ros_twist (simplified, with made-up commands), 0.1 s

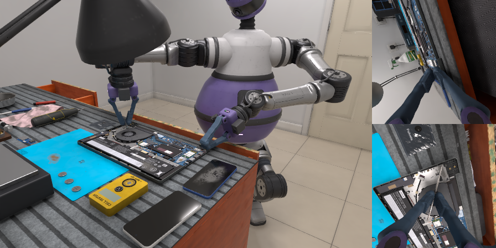R 382 -505 812, -8 -2 -100, -19 98 0, 1. L 524 -267 784, 47 -79 -39, -20 33 -92, 0. Camera 1191 -418 1126, -92 13 -38, 13 99 1

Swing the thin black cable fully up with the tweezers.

right_twist: {linear: {x: 0.027, y: 0.028, z: 0.035}, angular: {x: 0.23, y: -0.39, z: 1.41}}
right_gripper: {position: 0.000}
left_twist: {linear: {x: 0.000, y: 0.000, z: 0.000}, angular: {x: 0.00, y: 0.00, z: 0.00}}
left_gripper: {position: 0.000}
